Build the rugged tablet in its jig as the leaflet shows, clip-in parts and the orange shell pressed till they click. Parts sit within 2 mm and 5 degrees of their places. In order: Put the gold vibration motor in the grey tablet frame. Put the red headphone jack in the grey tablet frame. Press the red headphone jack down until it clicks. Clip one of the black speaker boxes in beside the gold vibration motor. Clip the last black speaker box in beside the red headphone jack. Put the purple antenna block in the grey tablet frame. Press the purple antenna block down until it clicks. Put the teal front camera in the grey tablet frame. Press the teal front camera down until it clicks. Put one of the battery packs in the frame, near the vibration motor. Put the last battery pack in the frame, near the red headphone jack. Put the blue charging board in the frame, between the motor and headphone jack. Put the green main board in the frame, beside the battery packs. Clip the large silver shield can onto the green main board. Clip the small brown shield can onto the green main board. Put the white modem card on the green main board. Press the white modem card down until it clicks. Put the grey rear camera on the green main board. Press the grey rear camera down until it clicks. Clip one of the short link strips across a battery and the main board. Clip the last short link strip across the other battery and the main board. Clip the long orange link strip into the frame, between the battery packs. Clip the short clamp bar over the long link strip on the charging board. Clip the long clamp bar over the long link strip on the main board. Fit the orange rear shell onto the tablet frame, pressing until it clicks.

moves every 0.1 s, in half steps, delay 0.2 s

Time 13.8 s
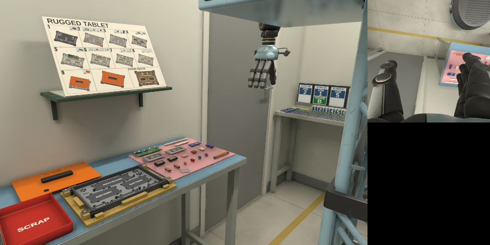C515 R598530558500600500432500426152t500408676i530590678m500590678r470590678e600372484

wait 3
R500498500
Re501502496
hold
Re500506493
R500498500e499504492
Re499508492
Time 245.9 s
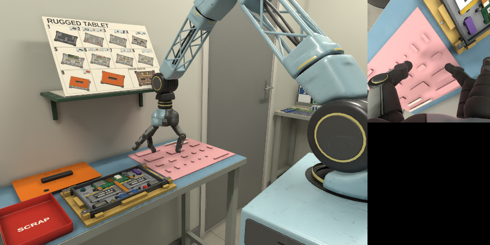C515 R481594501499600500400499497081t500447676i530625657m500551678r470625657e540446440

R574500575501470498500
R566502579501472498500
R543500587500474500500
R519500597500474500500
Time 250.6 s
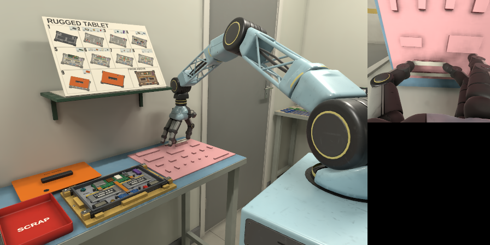C515 R495602564500600500426500432070t500452676i530600674m500546678r470600674e551486476

R523470406i500498501
R528486395
R529494393497500500500
R523498391
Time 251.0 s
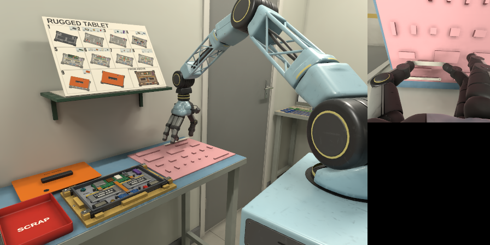C515 R500594545500600501426501432070t500452676i530598675m500546678r470598675e557464464

R510498392
R480500397
R452500405
R431500414
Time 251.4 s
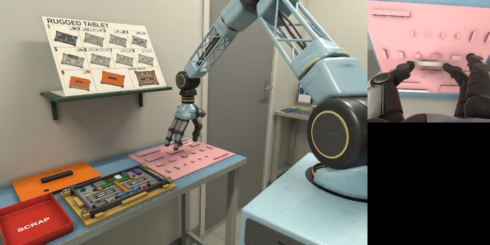C515 R502594525500600501426500433070t500452676i530597676m500546678r470598675e560453456

R425500420
R421500422
R422500420
R426498418
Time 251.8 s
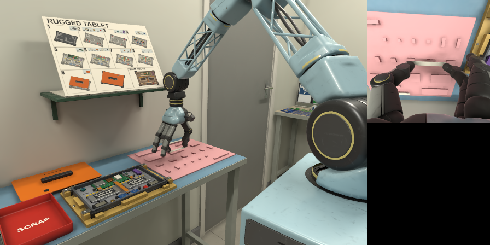C515 R488594507500600500426500433070t500452676i530597676m500546678r470598675e552448449

R431498414499500502500
R436500410
R442500405
R450500401
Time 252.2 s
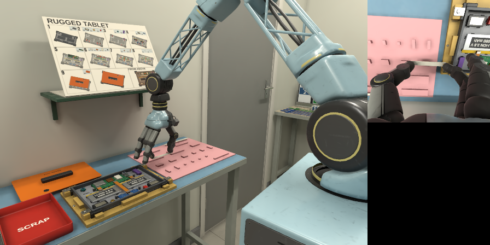C515 R471594487500600500426499433070t500452676i530597676m500546678r470598675e541445440

R454500399
R458500397
R461500396
R464500396
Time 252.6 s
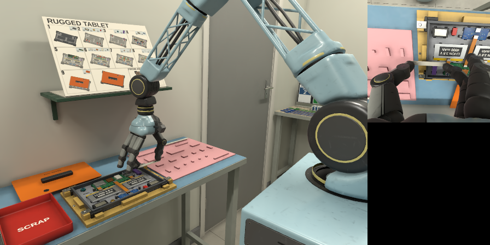C515 R462594468499600500426499433070t500452676i530597676m500546678r470598675e535443433

R464502398
R468508406497500500500
R472512421
R482518443
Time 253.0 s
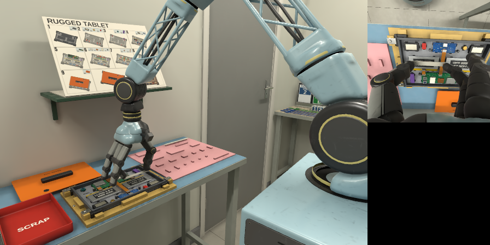C515 R454595444499600499426499433070t500452676i530597676m500546678r470598675e528439422

R488520465
R494514484
R499506494
hold
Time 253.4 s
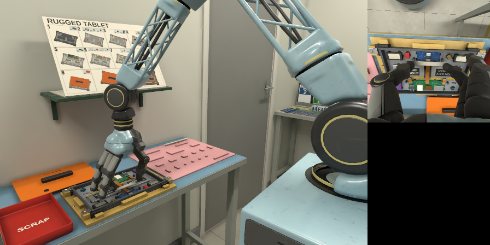C515 R451599436499600499426499433070t500452676i530597676m500546678r470598675e523441419

hold
R502508501502498501500
R502516501
R502518501
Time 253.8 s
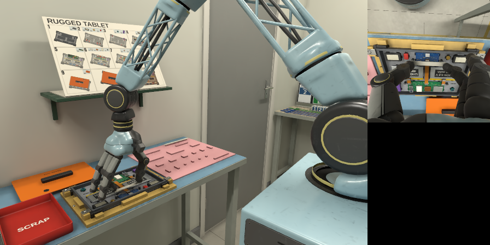C515 R451599436499600499426498433070t500452676i530597676m500546678r470598675e523441419

R499516502
R499516502
R500518500
R502522501
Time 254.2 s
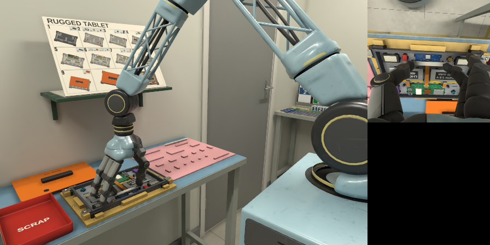C515 R451603436499600499427499432070t500452676i530597676m500546678r470598675e521442420

R502530501
R500530500500500500500
R500528500
R500518500
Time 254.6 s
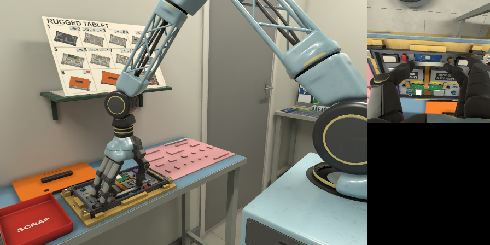C515 R451603436499600500427499432071t500452675i530597676m500547677r470598675e520443420

R502506501
R502498501
R502492501
R500482500
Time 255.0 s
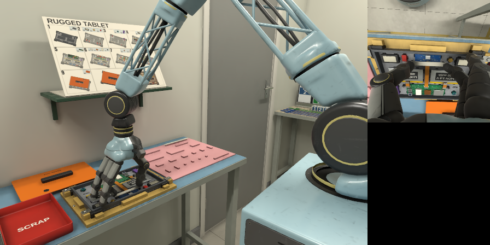C515 R451603436499600500426499432071t500453675i530597676m500547677r470598675e521443419

R500474500
R500478500t500510499i500499500m500488499
Rt500501500i500527481m500503501r500527481
Ri500525483r500526482
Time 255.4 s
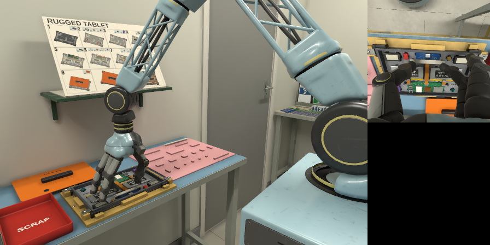C515 R451599436499600500427499432052t500459675i530597676m500535677r470598675e523440419

Rt500497501i500520486
Ri500509493r500508493
R500498503t500498500m500502500
R502490511t500495500m500505500
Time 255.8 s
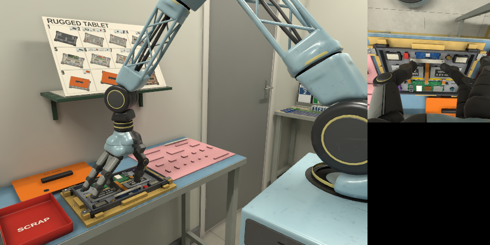C515 R451599436499600500427499432057t500459676i530621660m500539678r470623659e523440419

R507482525t500492500m500508500
R513482544t500489500m500511500
R518486564t500488500m500512500
R521490584t500488500m500512500
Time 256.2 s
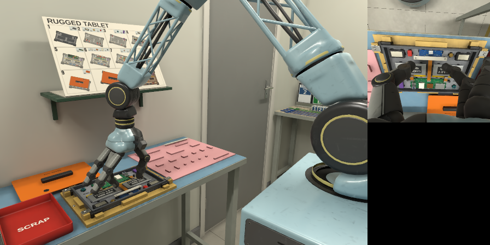C515 R452597439499600500427499432068t500453676i530625657m500545678r470625657e525440419

R527494597t500488500m500511500
R529498601t500487500m500511500
R530500602t500487500m500511500
R536500602t500487500m500512500
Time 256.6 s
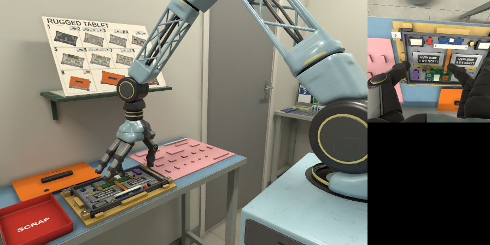C515 R457595457499600500427499432096t500440676i530625657m500559678r470625657e530441426

R543502599t500488500m500512500
R547500597t500487500m500512500
R552500593t500489500m500511500
R560500589501502498500t500491500m500507500
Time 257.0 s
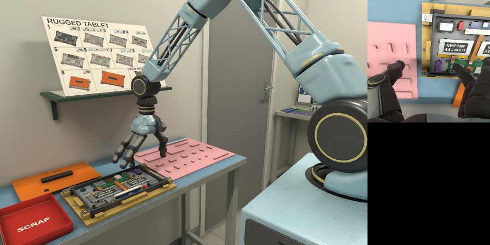C515 R465595478499600499427499432125t500426676i530625657m500574678r470625657e536444436

R566500584t500496500
R571500580
R573500577
R577500574
